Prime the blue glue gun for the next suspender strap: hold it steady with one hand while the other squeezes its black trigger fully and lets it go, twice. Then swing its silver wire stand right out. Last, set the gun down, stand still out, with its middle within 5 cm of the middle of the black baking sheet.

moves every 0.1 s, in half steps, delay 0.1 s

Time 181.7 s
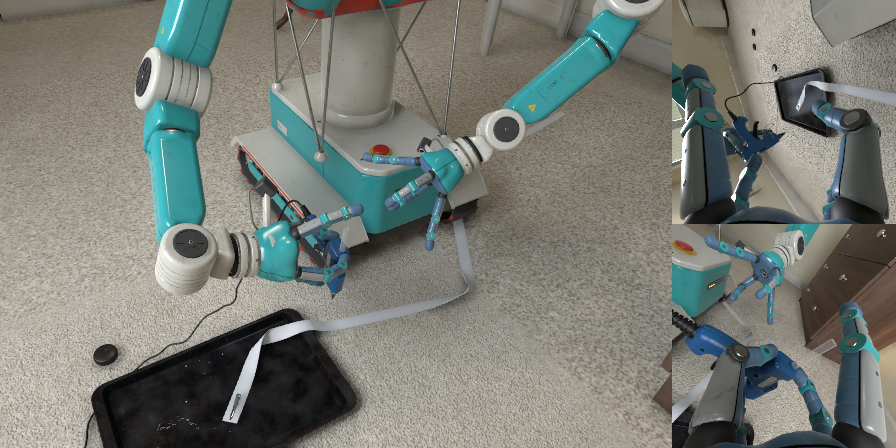C540 R503629389586529542539517409025t500482622i578500621m500520622r420500620e442586431 L531634428419551471517567572097t500556624i592500612m500445624r407500612e625561473

R470534493471480514500 L535480516
R470534495471480513500 L524486512
R471536497471480513500 L513492509
R474536497471480513500 L506494504
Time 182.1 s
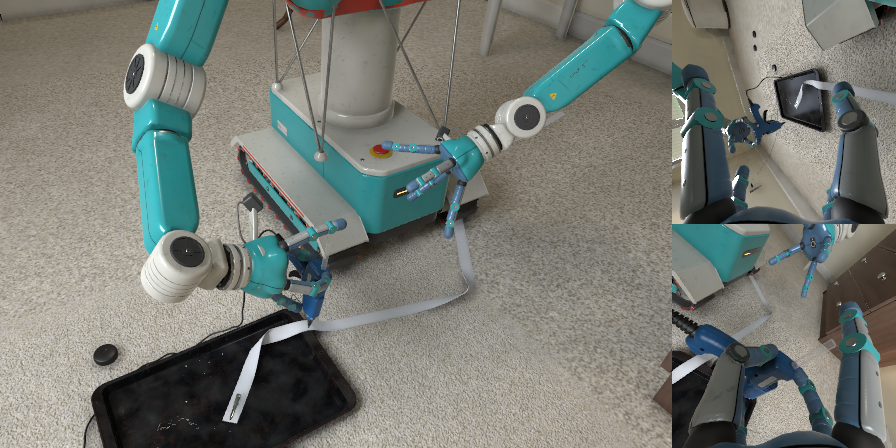C540 R496637388576546546552502414025t500482622i578500621m500520622r420500620e441583428 L538630431419551471517567572126t500573624i592500612m500427623r408500612e632559475

R477538498471480514500
R478538500470478515500
R477538498469478514500
R478540500471480513500
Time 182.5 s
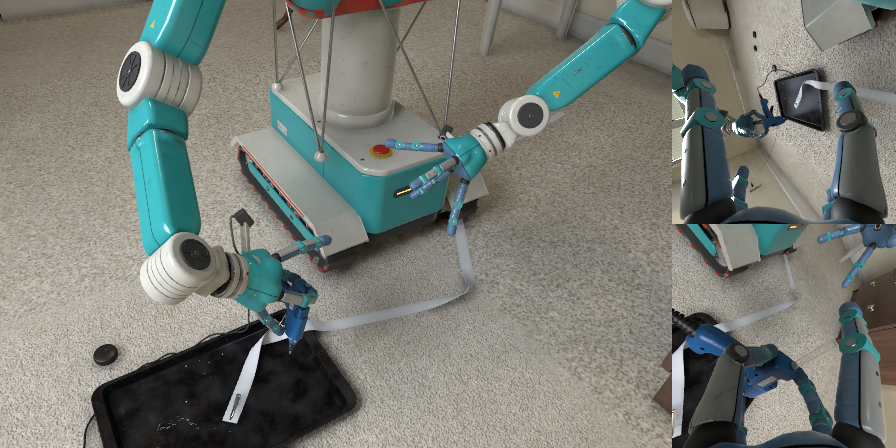C540 R491647387562564545565489425025t500482622i578500621m500520622r421500620e440582427 L539630431419551471517567572126t500573624i592500612m500427623r408500612e632559475

R480540501471480513500
R481540503471480513500
R481540503471480513500
R482540505471480513500
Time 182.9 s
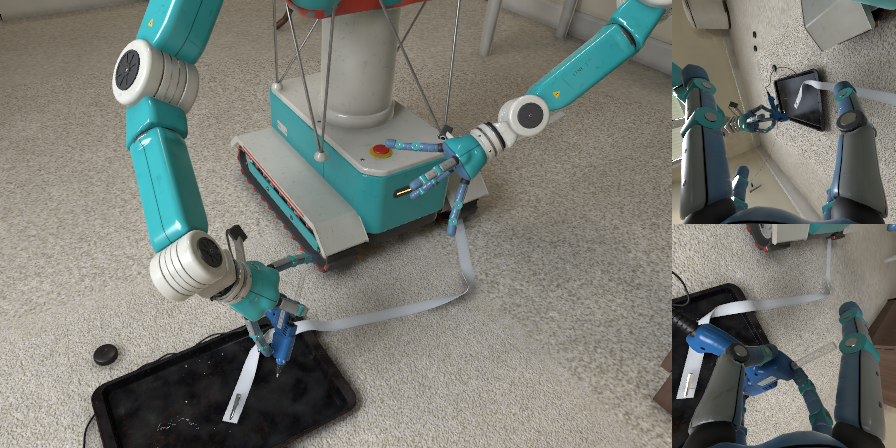C540 R486657387550578538577481439025t500482622i578500621m500520622r421500620e438583429 L539630431419551471517567572126t500573624i592500612m500427623r408500612e632559475

R482542505471480514500
R485542505471480514500
R487542505469480514500
R485542505469480514500
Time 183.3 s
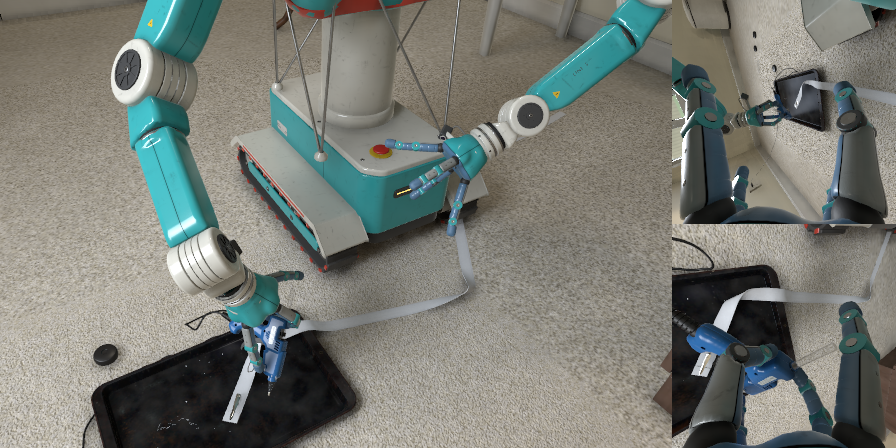C540 R482667388536589527587478456025t500482622i578500621m500520622r421500620e437584432 L539630431419551471517567572126t500573624i592500612m500427623r408500612e632559475

R485542505471480513500
R488544506471480513500
R488544508471480513500
R489544510471480513500
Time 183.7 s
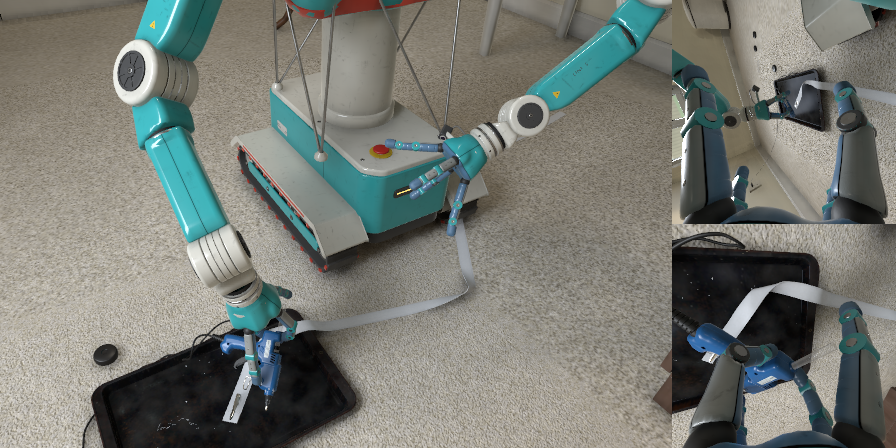C540 R479677389524596511595479476025t500482622i578500621m500520622r421500620e437585437 L539630431419551471517567572126t500573624i592500612m500427623r408500612e632559475

R490544507471480513500
R491546509472482512500
R492544511478486509500
R492542511488492506500
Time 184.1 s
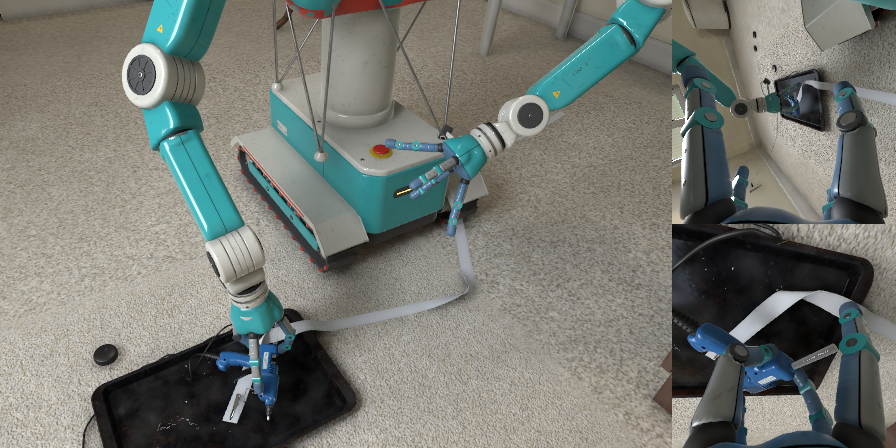C540 R477688390516599493598484493025t500482622i578500621m500520622r421500620e439588441 L539630431419551471517567572126t500573624i592500612m500427623r408500612e632559475

R496538506
R497530504
R498522505m500470480r501500501
R498514505
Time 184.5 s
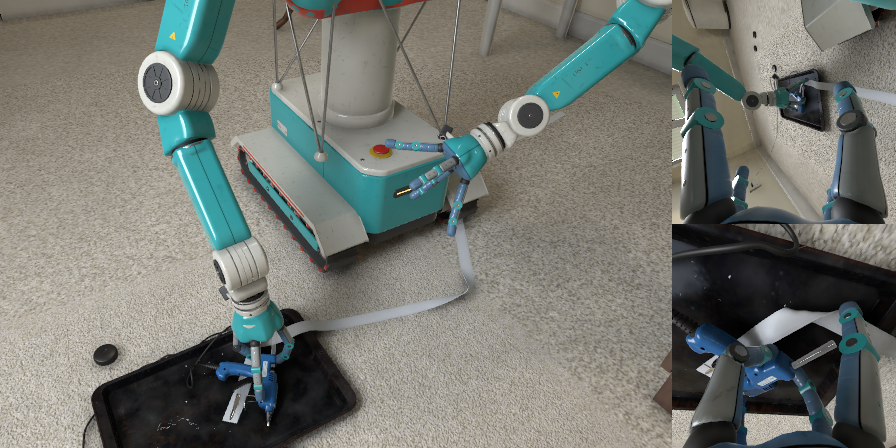C540 R476696392514598490599485496025t500482622i578500621m500520622r420500620e445590440 L539630431419551471517567572126t500573624i592500612m500427623r408500612e632559475

R500508504r502500501
R499504503m500470481r501500500
hold
R501500502r503500502
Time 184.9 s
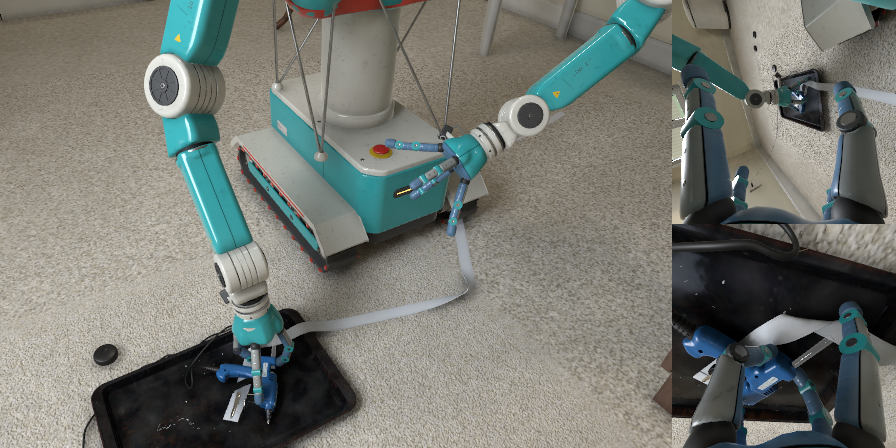C540 R475698392514598490599485496025t500482622i578500621m500520622r416500618e446590440 L539630431419551471517567572126t500573624i593500612m500427623r408500612e632559475

Rr506500503
R500496500500500500500
Rr504500502
Rr506500503
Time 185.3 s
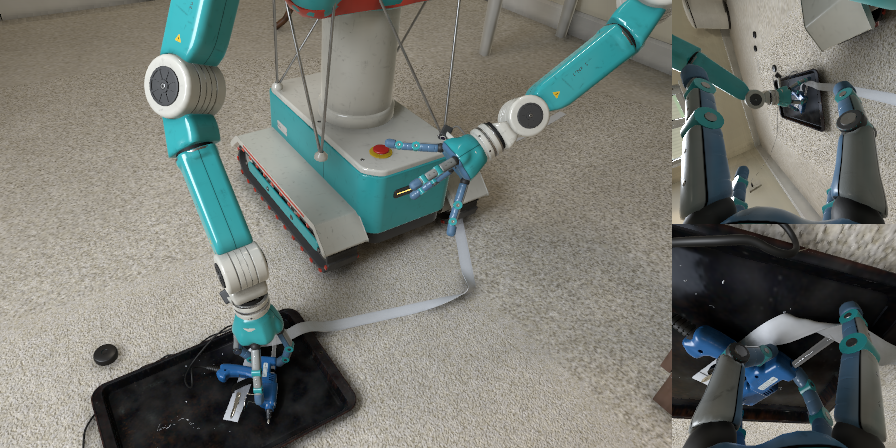C540 R476697392514598490599485496025t500482622i578500621m500520622r416500618e445590440 L539630431419551471517567572126t500573624i593500612m500427623r408500612e632559475

hold
hold
hold
hold
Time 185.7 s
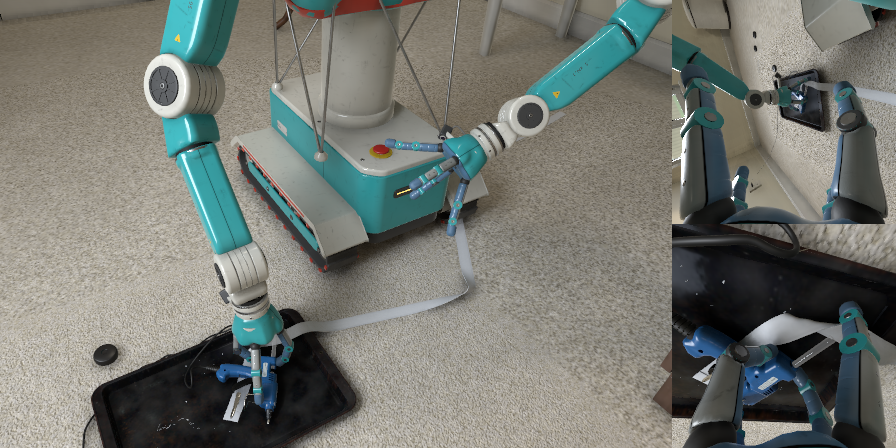C540 R476697392514598490599485496025t500482622i578500621m500520622r417500618e445590440 L539630431419551471517567572126t500573624i593500612m500427623r408500612e632559475

hold
Ri501500499r504500502
Rt500519489m500474484
R499500503t500506496i507500496m500488494r497500498
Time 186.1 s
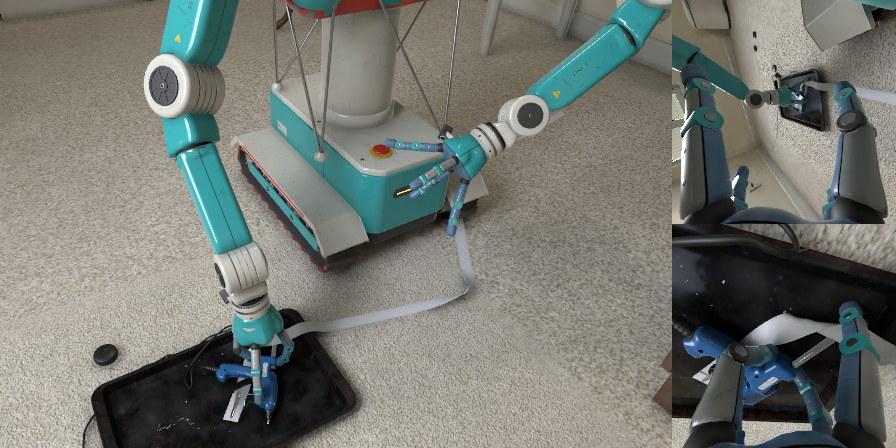C540 R476697392514598490599485496025t500482622i578500621m500520622r416500618e445590440 L539630431419551471517567572126t500573624i593500612m500427623r407500612e632559475

Rt500492500i515500490m500506500r493500495
R501500502t500488501i515500490m500511502
Rt500487501i511500492m500513502r491500493
Rt500488501i507500494r494500495
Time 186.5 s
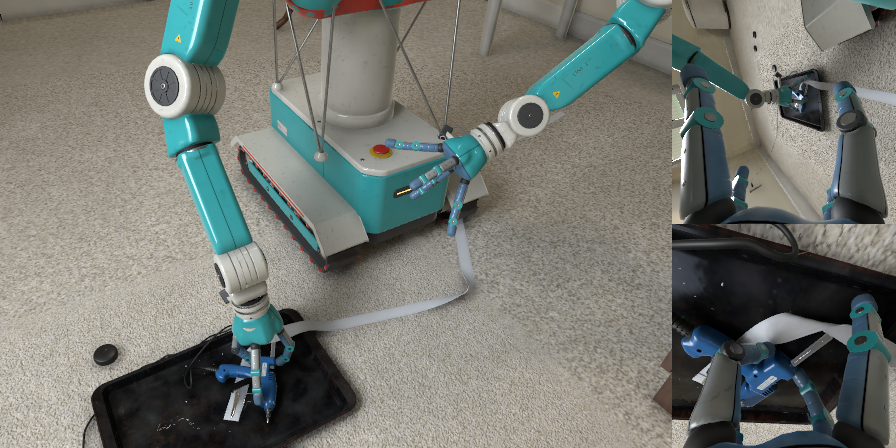C540 R476698392514598490599485496038t500475622i591500613m500526622r411500614e446590440 L539630431419551471517567572126t500573624i593500612m500427623r407500612e632559475

Rt500489501m500504500
Ri502500498m500501500r498500499
Rt500493502m500499500
R497500504r499500500
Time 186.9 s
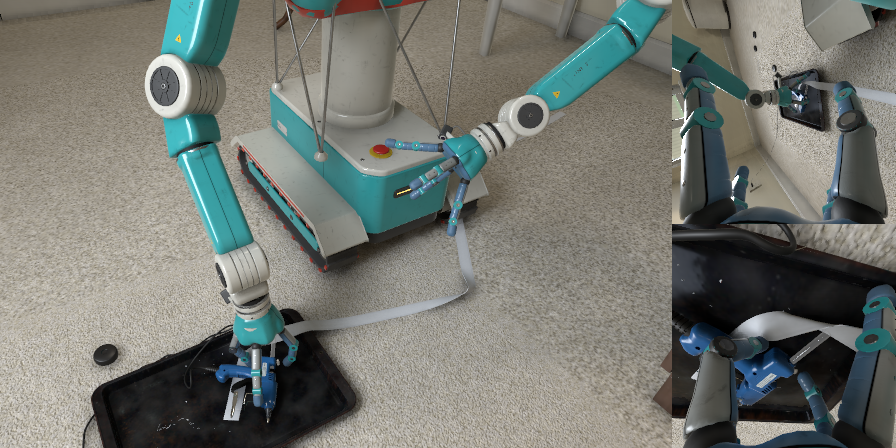C540 R476697392514598490599485496051t500468622i596500609m500532623r405500609e446590440 L539630431419551471517567572126t500573624i593500611m500427623r407500612e632559475

Rr499500499
Rt500494502
R497500504
Rr498500498
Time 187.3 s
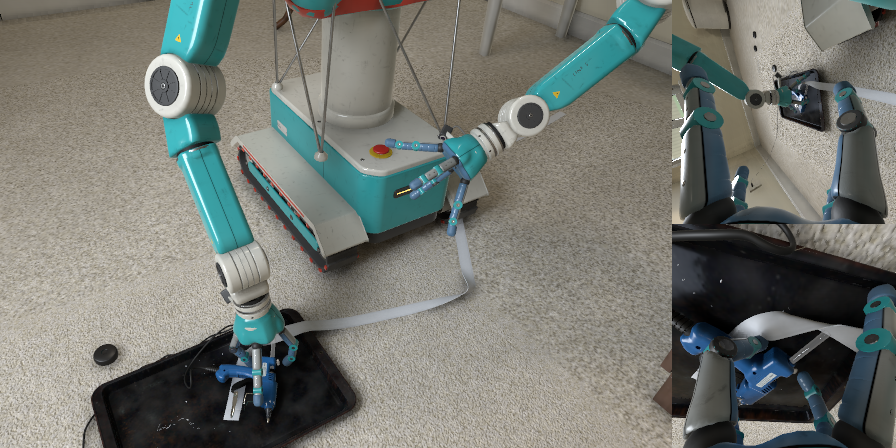C540 R476697392514598490599486496050t500468622i596500608m500531623r406500610e446590440 L539630431419551471517567572126t500573624i593500611m500427623r407500612e632559475

R496496504t500495502
R496488504
R494472505t500497502i500500501
R496452504t500503500i501500499r497500497
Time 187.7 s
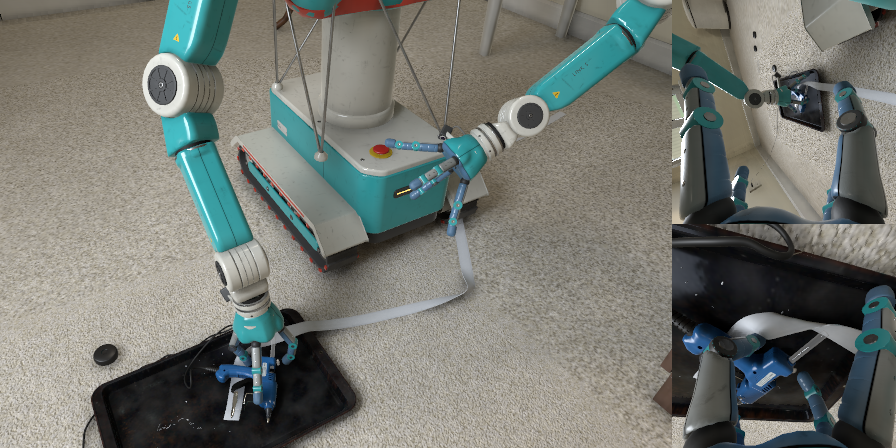C540 R475696393514599490599486496055t500463624i596500609m500531623r406500610e442590441 L538630431419551471517567572126t500573624i593500611m500427623r407500612e632559475

R495438507493502499500t500505499
R496430509483504502500m500501500
R496426511472504503500t500493499m500509500
R499424512466504504500t500489499i502500498m500513500
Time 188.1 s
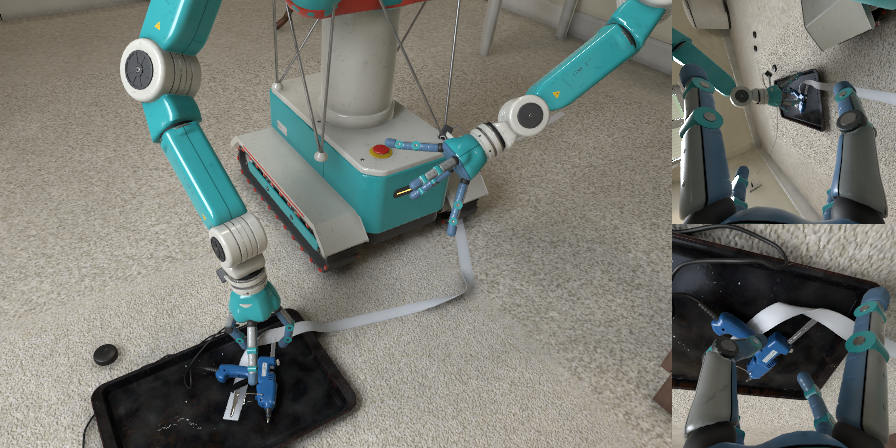C540 R474683394513597482599486496051t500467624i593500611m500532623r406500610e431586452 L539630431419551471517567572126t500573624i593500611m500427623r407500611e632559475

R502424513462506504500i502500498
R504422512462506504500i502500498
R504426512462506504500t500498500i502500498
R504430512461508506500i502500498 Li503500497
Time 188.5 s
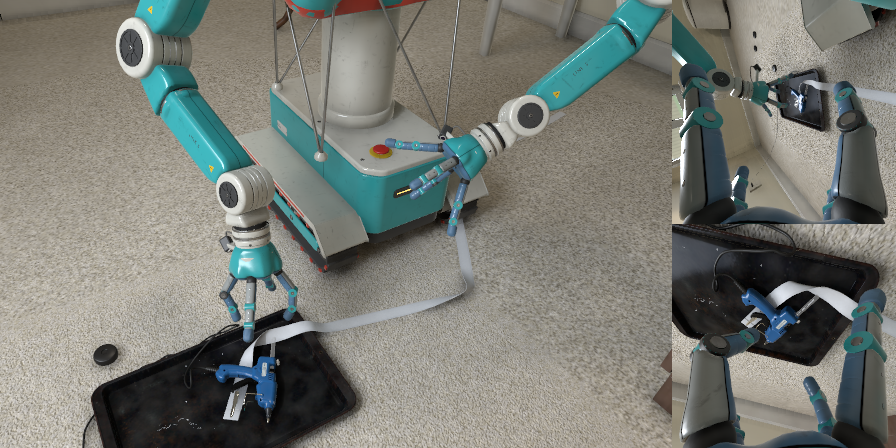C540 R475666396509589456599488496074t500457623i592500612m500543623r406500610e428585471 L539630431419551471517567572126t500573624i593500611m500427623r407500611e632559475

R503442510464506505500i502500498
R504458507469504505500
R503478505479504504500
R502490504i504500497
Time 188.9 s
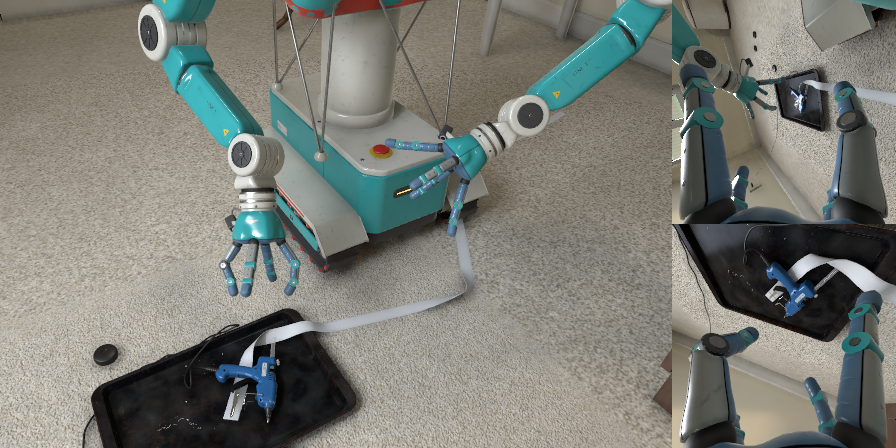C540 R475655398504576435599490494075t500456623i590500614m500544623r406500610e434585485 L539630431419551471517567572126t500573624i593500612m500427623r407500611e632559475

R500496500497500499500
hold
Ri503500497 Lr497500497
Ri503500497
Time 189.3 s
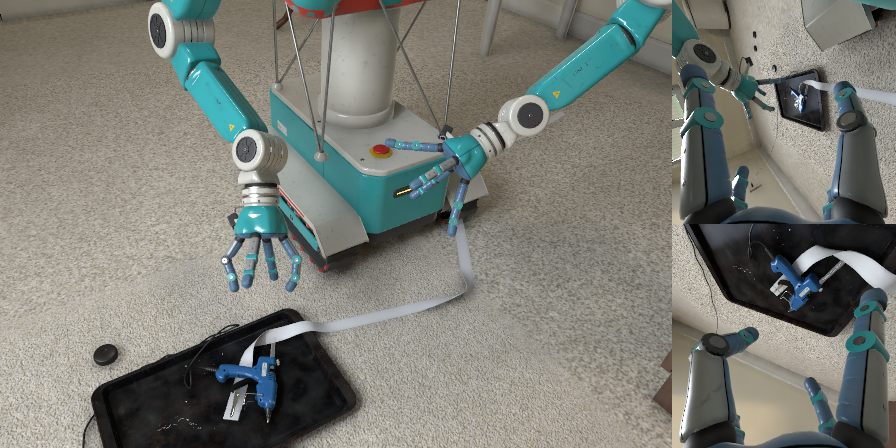C540 R475655398504575434599490494075t500456623i593500611m500544623r406500610e434585486 L539630431419551471517567572126t500573624i593500612m500427623r407500611e632559475

Ri503500497
Ri502500498
hold
hold
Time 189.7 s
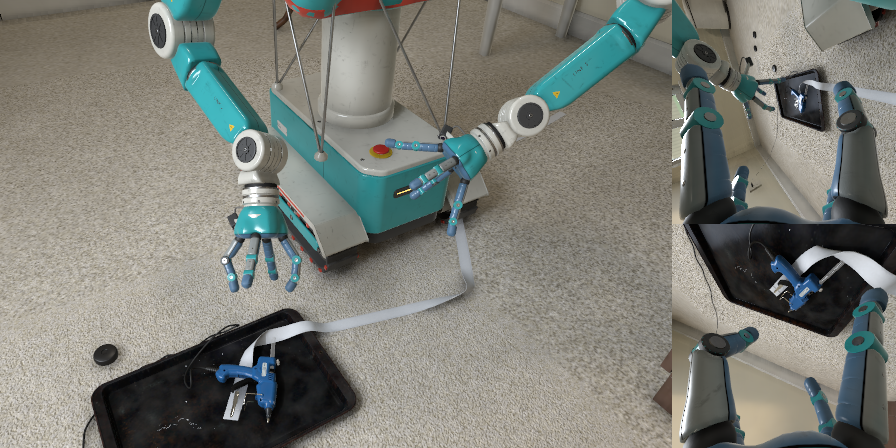C540 R475655398504575434599490494075t500456623i593500612m500544623r406500610e434585486 L539630431419551471517567572126t500573624i593500612m500427623r407500612e632559475

Ri502500498
Ri502500498
Ri502500498
hold
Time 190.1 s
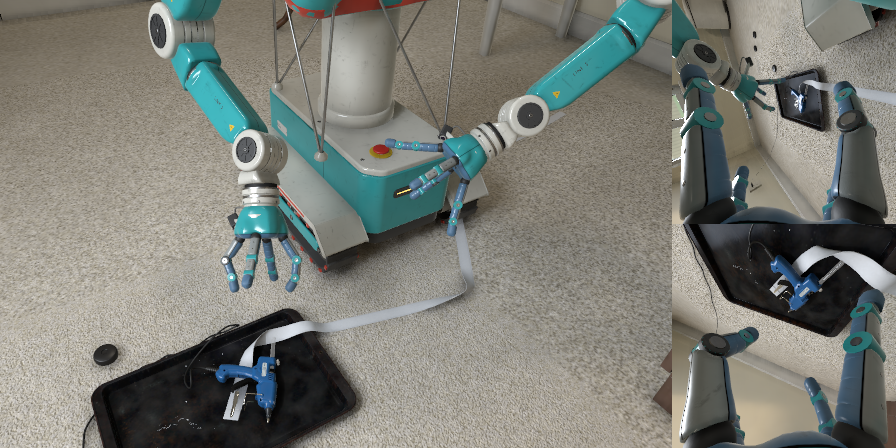C540 R475655398504575434599490494075t500456623i591500613m500544623r406500610e434585486 L539630431419551471517567572126t500573624i593500612m500427623r407500612e632559475

hold
hold
hold
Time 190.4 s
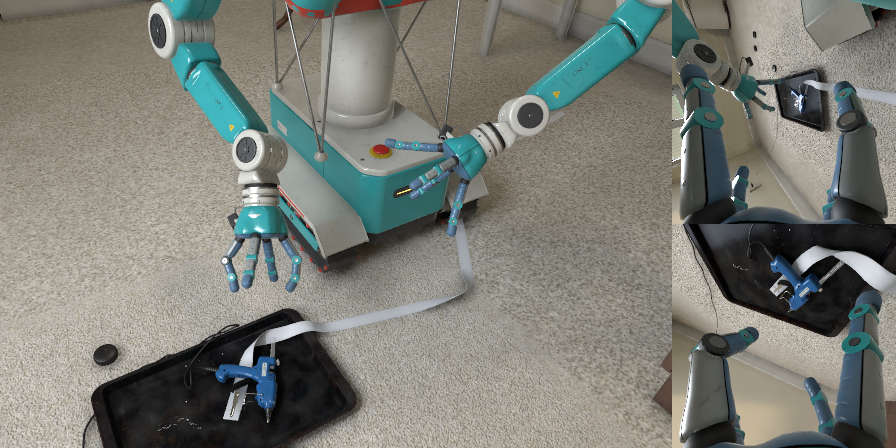C540 R475655398504575434599490494075t500456623i590500614m500544623r406500610e434585486 L539630431419551471517567572126t500573624i593500612m500427623r407500612e632559475

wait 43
Li503500497
hold
hold
hold
hold
hold
hold
hold
hold
Lr497500497
hold
hold
hold
hold
hold
hold
hold
hold
hold
hold
hold
hold
hold
hold
hold
hold
hold
hold
hold
hold
hold
hold
hold
hold
hold
hold
hold
hold
hold
hold
hold
hold
hold
hold
hold
hold
hold
hold
hold
hold
hold
Li503500497
hold
hold
hold
hold
hold
hold
hold
hold
hold
hold
hold
Lr497500497
hold
hold
hold
hold
hold
hold
hold
hold
hold
hold
hold
hold
hold
hold
hold
hold
hold
hold
hold
hold
hold
hold
hold
hold
hold
hold
hold
hold
Li503500497
done
